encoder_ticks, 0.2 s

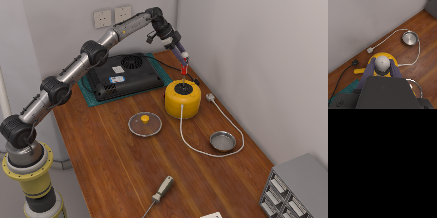R joints -20 62 -4 28 -29 73 66, 702 137 1031, 48 -32 -81, -65 -75 -9, 33. Camera 56 -957 1934, 33 65 -69, 90 -42 3
1821,2755,2006,2366,1716,2877,2801,33

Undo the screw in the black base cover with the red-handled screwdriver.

1821,2750,2011,2374,1715,2869,2804,0
